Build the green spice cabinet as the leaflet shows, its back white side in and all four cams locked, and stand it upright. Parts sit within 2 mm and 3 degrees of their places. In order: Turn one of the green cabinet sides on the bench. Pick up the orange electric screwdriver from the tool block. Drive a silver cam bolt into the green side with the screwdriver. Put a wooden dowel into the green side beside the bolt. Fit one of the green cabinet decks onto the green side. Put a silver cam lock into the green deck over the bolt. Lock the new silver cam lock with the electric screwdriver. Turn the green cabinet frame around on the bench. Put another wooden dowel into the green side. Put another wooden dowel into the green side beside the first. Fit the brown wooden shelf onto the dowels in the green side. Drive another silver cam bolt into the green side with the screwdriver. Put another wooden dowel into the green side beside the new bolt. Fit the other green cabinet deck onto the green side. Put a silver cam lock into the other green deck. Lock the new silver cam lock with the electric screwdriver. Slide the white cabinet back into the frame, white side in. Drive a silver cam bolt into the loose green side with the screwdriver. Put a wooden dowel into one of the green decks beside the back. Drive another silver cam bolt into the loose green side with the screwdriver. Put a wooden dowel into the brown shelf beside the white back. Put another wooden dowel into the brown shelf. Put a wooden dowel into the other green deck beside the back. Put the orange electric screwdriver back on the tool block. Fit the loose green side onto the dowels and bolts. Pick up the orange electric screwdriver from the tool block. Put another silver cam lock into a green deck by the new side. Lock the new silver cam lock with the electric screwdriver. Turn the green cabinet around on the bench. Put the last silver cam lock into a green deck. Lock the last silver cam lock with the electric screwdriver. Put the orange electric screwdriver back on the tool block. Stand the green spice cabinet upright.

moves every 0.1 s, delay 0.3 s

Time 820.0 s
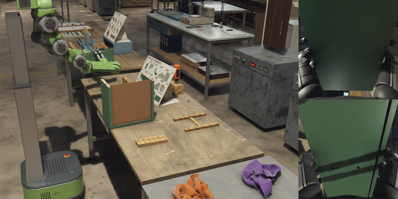C523 R390685897431501572500400501126t519414639i518586639m482586639r482414638e374660808 L403685905569499428502600500126t519588638i518410637m482410637r482590637e315661893

Rt500537510i500450511m500449511 Lt500467510i500554511m500551511
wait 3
R499499499t500518507i500475509m500475509r500524509
Rt500500501i500500501m500500501r500500501
Rt500499500i500501500m500501500r500499500
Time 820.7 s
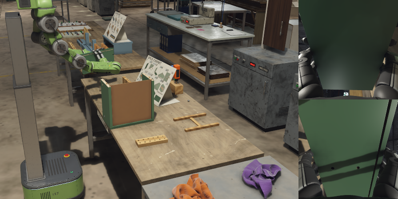C523 R390685897431501572500400501126t519414639i518586639m482586638r482414638e374660808 L403685905569498428502600499126t519586638i518414639m482414639r482587638e315661893

Rt500499499i500501499m500501499r500500499
Rt500500499i500501498m500501498r500500499
R499499499500500500500t500499498i500502498m500502498r500499499
Rt500491492i500511494m500511494r500491495
R499499498t500488489i500513493m500512493r500486491
Rt500491492i500508495m500508495r500489493 Lm500549511r500445512
Rt500498498r500497498
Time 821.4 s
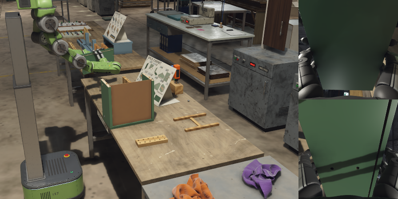C523 R390685897431500572500400500126t519410636i518589636m482589636r482409635e374660809 L403685905569498428502600499126t519586638i518414639m482415639r482587638e315661893

R501499497t500499500r500503502
R504499494t500500501
R509499488
R514499482
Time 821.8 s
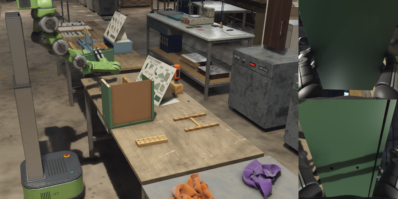C523 R390685897431500572500400500126t519401628i518599631m482599631r482397628e374660809 L403685905569498428502600500126t519586638i518414639m482415639r482587638e315661893

R518499479 Lt500466511i500552511m500548511
R519499478
R516499481
R511499486
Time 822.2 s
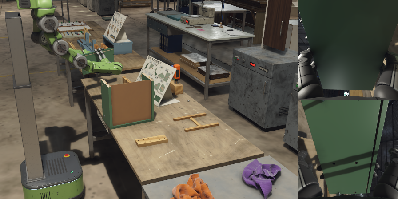C523 R394685892431500572500400500126t519401629i518599631m482599631r482401631e376659807 L403685905569498428502600500126t519586638i518414639m482415639r482587638e315661893

R505499492
hold
R499499498
Lm500547511
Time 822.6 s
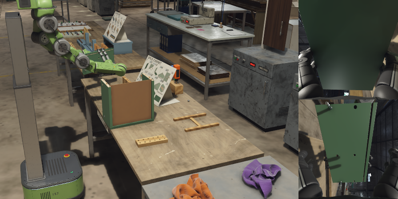C523 R402685885431500572500400500126t519401629i518599631m482599631r482401631e381657805 L403685905569498428502600500126t519586638i518414639m482415639r482587638e315661893

R499499499
hold
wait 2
R499499500
hold
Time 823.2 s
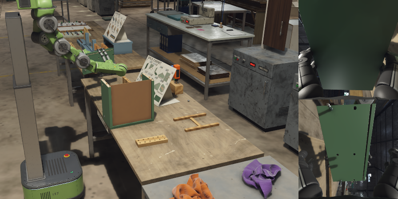C523 R402685884431500572500400500126t519401629i518599631m482599631r482401631e381657805 L403685905569498428502600500126t519586638i518414639m482415639r482587638e315661893

hold
hold
Lt500465511i500551511m500546511
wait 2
R502490497504501501500 L499492500499500499500
R506479496509502502500 L499484502497500497500
R512464494515505502500 L500472505495500493500
R518450493520507504500 L500460508492499490500
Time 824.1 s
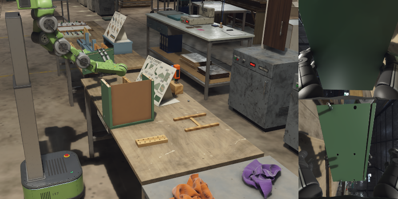C523 R402685884431500572500400500126t519401629i518599631m482599631r482401631e381657805 L403685905569498428502600500126t519586638i518414639m482414639r482587638e315661893

R520444492523507505500 L500451510491499488500
R521442492525507504500 L500448511490500487500
R521442492525508504500 L500447512489500486500m500545511r500444512
R520443493524508505500 L500447512489499486500
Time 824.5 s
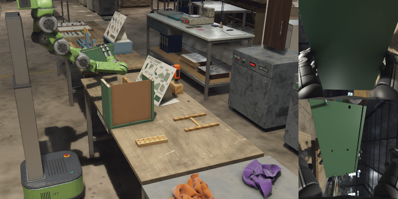C523 R408670883436483575503402480126t519401629i518599631m482599631r482401631e381657804 L403673908569486429512599492126t519586638i518414639m482414639r482587638e315660894

R520443493524508505500e503496502 L500447511490499487500e507489505
R521443491525508505500 L500447510490499487500e508487506
R521446485526508506500 L500447510489499486500
R522449479527509507500 L499447512489499486500
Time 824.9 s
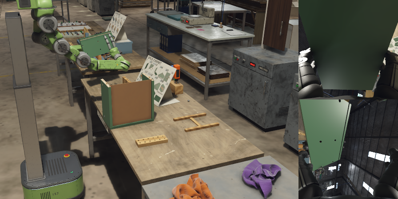C523 R418645880446453570504416446126t519401629i518599631m482599631r482401631e383655804 L404650914564462433532592478126t519586638i518414639m482414639r482587638e317658896

R523455470527509508500 L497450513489500486500
R523459463527509508500 L495453514489500486500
R523463459527509508500 L491457516488500486500
R523463457527509508500 L487459518488500485500
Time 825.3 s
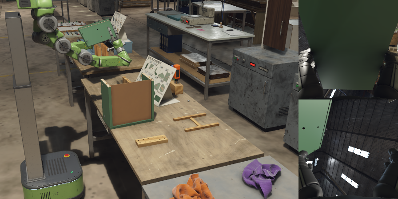C523 R428620873459425552501443418126t519401629i518599631m482599631r482401631e386652807 L404627920554440441551579465126t519586638i518414639m482414639r482587638e321653898

R523463456527509508500 L485462520488500486500t500464511m500544511
R523464457527509509500 L484463521488500486500
R523468456528508509500 L483464521487501485500
R523475456528508510500 L483464521487501485500
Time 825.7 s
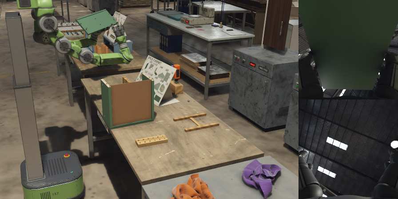C523 R439603856473406523493479403126t519401629i518599631m482599631r482401631e387649807 L400607928537420453566559453126t519586638i518414639m482414639r482587638e325649900

R522486455528508512500e504494505 L484464521488501486500e510485505
R520496455529507512500 L484464521488501486500e510483505
R519504456529506513500e504494506 L484467520487501486500e510486504
R519508455528505513500 L484470520487501485500e511487503
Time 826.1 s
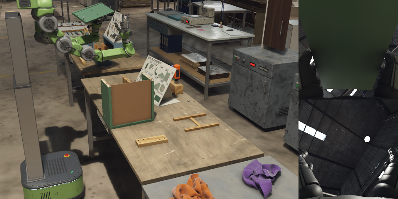C523 R451589836486402486480517403126t519401629i518599631m482599631r482401631e390645809 L392592939517407468575533443126t519586638i518414638m482414638r482587638e328645903

R518510456528505513500e503495503 L484477521487501486500e511488504
R518510457528505513500 L484481521487501486500
R517514461528505514500 L485488521487501486500
R516517466528504515500 L486493521487502486500
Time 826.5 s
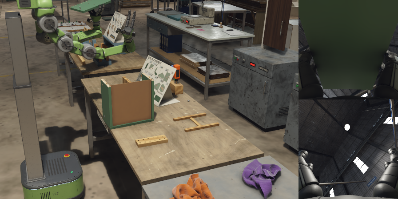C523 R460591816500415448465549420126t519401629i518599631m482599631r482401631e392643812 L385578949495401485578505438126t519586638i518414638m482414638r482587638e332639905

R513523474528502515500 L486496521487502487500
R511527481527500515500 L486497521487502486500
R509530488526499514500 L485498521487502486500
R507531492524499513500 L486498521487502486500
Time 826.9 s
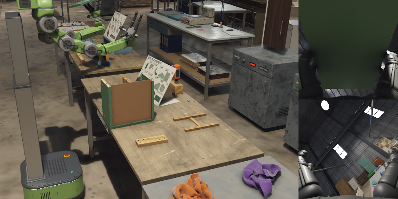C523 R468598798509444418447567448126t519401629i518599631m482599631r482401631e395639813 L378573961473404504575476438126t519585639i518413638m482413638r482586638e337635906

R507532493523499513500 L488500520487502487500
R507532494524499513500 L490502518486502487500
R506532497525498514500 L491505517486502487500i500554512r500447511
R505530501524497514500 L493506514488502488500
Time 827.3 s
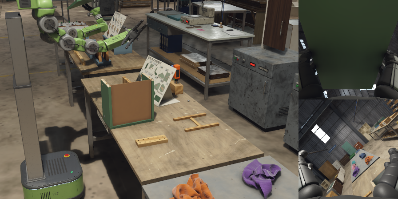C523 R473612792517481403432569475126t519401629i518599631m482599631r482401631e396635815 L372574972454414523564450442126t519585639i518413638m482413638r482586638e341631908

R502518501515497508500 L496503507492502492500e507490501
R499505499506499502500e501497500 Le504493500
R498500498 L498498498
R499499498500500500500
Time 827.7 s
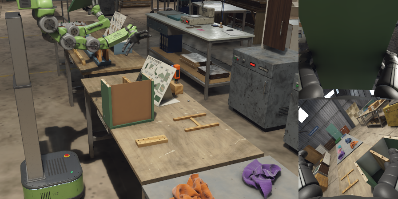C523 R477628792519520404419559496126t519401629i518599631m482599631r482401631e398631816 L368577981439431539551428452126t519585639i518413638m482413638r482586639e345627908

hold
hold
hold
R498499497 L498497497
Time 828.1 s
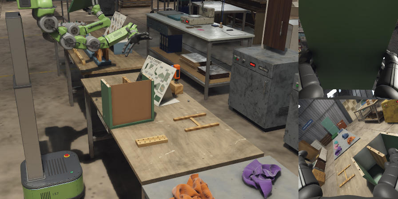C523 R477629792519525405418557498126t519401629i518599631m482599631r482401631e398631815 L368578981438434542548425454126t519585639i518413638m482413638r482586639e345626908

R498500496 Li500555512r500448511
L498497497
hold
hold
hold
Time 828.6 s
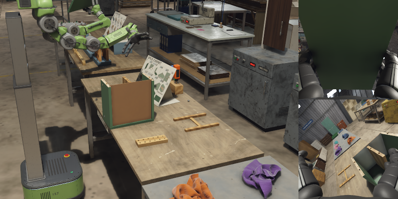C523 R477629792519525405418557498126t519401629i518599631m482599631r482401631e398631815 L368578981438434542548425454126t519585639i518413638m482413638r482586639e345626908

R499512507511497506500 L498505505494501495500
R499525517522494513500 L498513511488502489500i500556512r500449511
R498527525526493515500 L499517512486502487500
R497526530526492514500 L501519510487503487500
R495525534526491514500 L502522509487503487500
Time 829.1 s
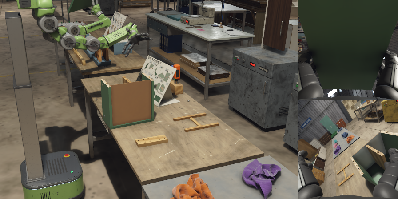C523 R477632793520531407416554500126t519401629i518599631m482599631r482401631e398631815 L368579982436437544545423456126t519585639i518413638m482413638r482586639e346625908

R494523535527490514500e504486500 L503523509486503486500e512498502
R493521536527490513500 L503523509486503487500e511497503
R492517537526490513500 L504523508486503487500
R489509539526489512500 L506523505486504487500t500466510i500557512m500546512r500450511
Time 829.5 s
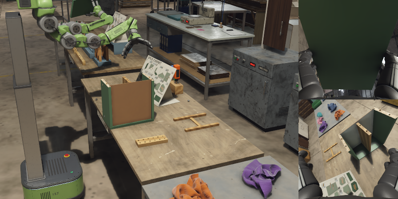C523 R476645807519568429406533506126t519401629i518599631m482599631r482401631e399626816 L368589989428461557527408472126t519585639i518413638m482413638r482586639e350622908

R485502541527488511500 L508523502486504487500
R482493543526487510500 L510524499486503488500
R480486544526486510500 L513525496486503488500
R479483546526485510500 L517526492486504487500
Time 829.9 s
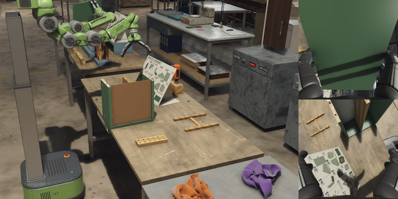C523 R473654826511592463401512499126t519401629i518599631m482599631r482401631e401621815 L371602993425489566506401491126t519585639i518413638m482413638r482586639e353620909

R479483547527485509500 L520527489485504487500
R479484546527486509500 L522527487485504488500i500558511r500451511
R480485543525487509500 L523527486485504489500
R485488532519490507500 L523527486486504489500
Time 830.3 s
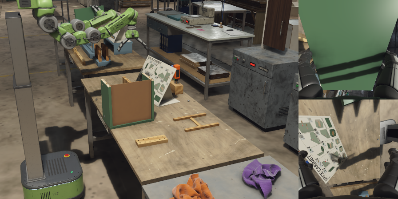C523 R465650848500600502402501480126t519401629i518599631m482599631r482401631e401616814 L377615993429517569487402512126t519585639i518413638m482413638r482586639e356617909

R490492519512494504500 L522527487486504488500
R495496507506497502500 L522527486485504488500
R497498500 L522525484485504488500e506494502
Re494482495 L522522481485504488500e506491501
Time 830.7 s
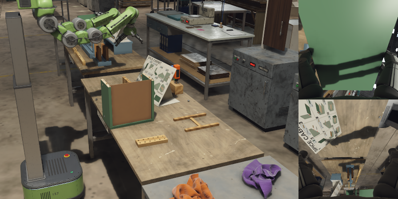C523 R457644868485593534408499461126t519401629i518599631m482599631r482401631e403617815 L388629987439544566472410534126t519585639i518413638m482413638r482586638e360615908

L524519478485504489500e506493501
L525516473485505489500e507496500
L526514470484505489500t500467509i500559511m500547511r500452511e506497499
Re502498501 L527511468484505490500e507496499
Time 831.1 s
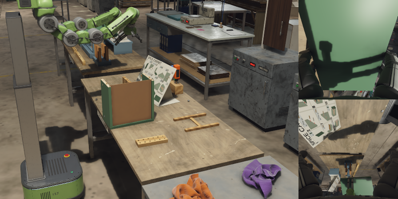C523 R456643871482591538409499459126t519401629i518599631m482599631r482401631e404618815 L399642981453568556459426554126t519585639i518413638m482413638r482586638e362614908

Re502497500 L527510466484505490500e508496498
Re501497500 L527509465484505490500e507497498
Re501497500 L527510465485505490500e508500499
Re501497500 L527510465485505490500e508502499
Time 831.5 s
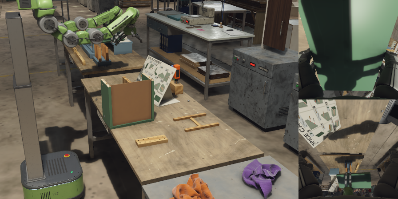C523 R457643871482591538409500459126t519401629i518599631m482599631r482401631e404618815 L412650969468585541454448572126t519585639i518413638m482413638r482586638e364613907

L526510465484505490500
L526509467484504490500
L524508470486504491500
L517505477490503493500
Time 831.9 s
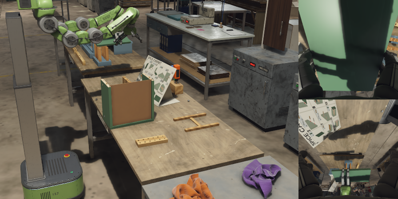C523 R456643871482591538409500459126t519401629i518599631m482599631r482401631e404617815 L425656953485596522454473585126t519585639i518413638m482413638r482586638e367614906

L509502485493502496500
L502500492i500560511m500548512r500452511
L498498497499500499500
hold
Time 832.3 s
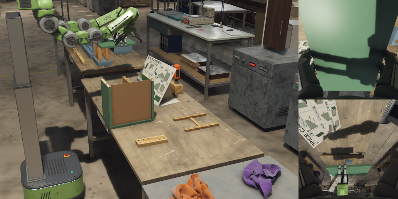C523 R457643871482591538409499459126t519401629i518599631m482599631r482401631e404617815 L436661941498600503457496590126t519585639i518413638m482413638r482586638e369616906

hold
hold
hold
hold
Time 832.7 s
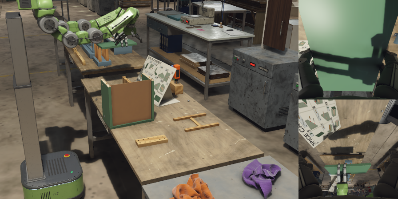C523 R456643871482591538409500459126t519401629i518599631m482599631r482401631e403617815 L438661939500600500458500591126t519585639i518413638m482413638r482586638e369617906

L497498499
hold
hold
hold
B500499500
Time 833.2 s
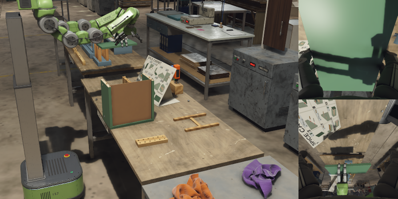C523 R457643871482591538409499459126t519401629i518599631m482599631r482401631e404617815 L438662939500600500458500591126t519585639i518413638m482413638r482586638e369617906

Li500561511r500453512 B500495500
B499490500
B497484500
L499496495501500501500 B495478500
L498495494 B494473500
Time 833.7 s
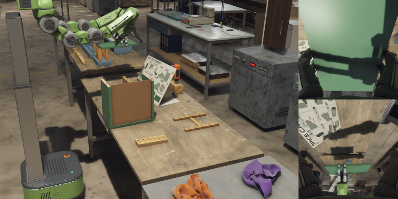C523 R457643870482591538409499459126t519401629i518599631m482599631r482401631e404617814 L438662938500600500458501591126t519585639i518413638m482414638r482586638e369617906

B494468500
B493464499
B492459499
B492455500
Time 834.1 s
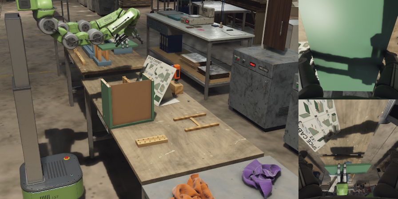C523 R459643859482591538409499459126t519401629i518599631m482599631r482401631e405617805 L440661928500600500458500591126t519585639i518413638m482414638r482586638e371617896

B491451500
B490448500
B489444500
B489441500
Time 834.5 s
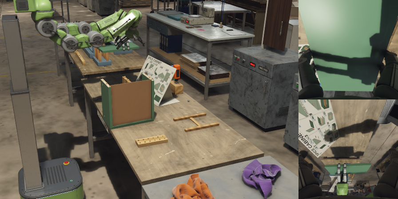C523 R462643841482591538409499459126t519401629i518599631m482599631r482401631e409617787 L443661909500600500458500591126t519585639i518413638m482414638r482586638e374617879

B488439499
Lm500549511r500454511 B488436499
B488435500
B487434500
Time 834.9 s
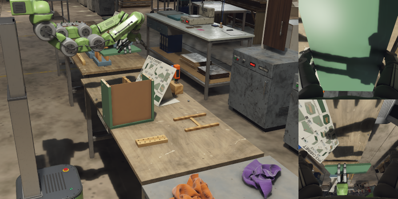C523 R467643815482591538409500459126t519401629i518599631m482599631r482401631e413617763 L448661884500600500458500591126t519585639i518413638m482414638r482586638e379617854

B487433499
B487433499
B487433500
B487434500
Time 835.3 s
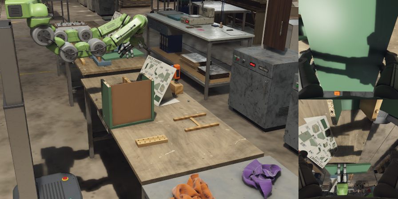C523 R473643786482591538409499459126t519401629i518599631m482599631r482401631e419617734 L454661854500600500458500591126t519585638i518414638m482414638r482587638e384617825

B488435500
B488437499
B488439499
B488441500
